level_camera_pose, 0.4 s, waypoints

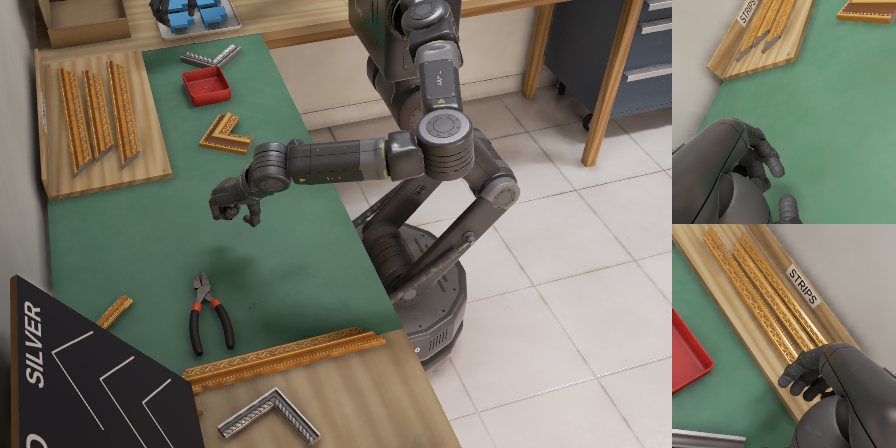R -409 967 1812, 0 100 0, -73 0 -68, 60, tips 15 9 124, 21 84 126, 4 84 125, -13 85 121, -28 87 109. L -194 1043 1119, -1 100 1, 84 1 -54, 8, tips 18 -30 106, 18 -64 107, 6 -43 74, -10 -40 66, -21 -39 59. Base. Camera 1109, 0 69 73, 100 0 0
R398742703500600500427500432060t500500500i500500500m500500500r500500500l500500500 L451761530499600501584501446008t500500500i500500500m500500500r500500500l500500500 B500500500

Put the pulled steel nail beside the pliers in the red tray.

Rt500499500 L461768490499600500585501447009m499500500
